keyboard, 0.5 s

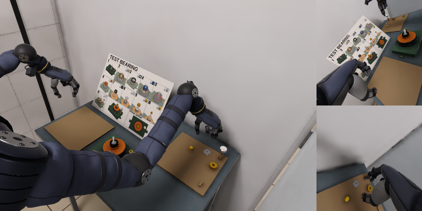R 230 602 608, -1 100 0, 100 1 -5, 42, tips 15 18 124, 24 75 125, 6 75 125, -10 40 66, -21 39 59. L -370 556 760, 0 100 0, -94 0 -34, 43, tips 15 -18 124, 24 -76 125, 7 -75 125, -10 -40 66, -21 -39 59. Base. Camera 1568, 4 62 79, 100 -6 0

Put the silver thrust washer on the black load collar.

R> d30 f37 w3 e6 L> x1
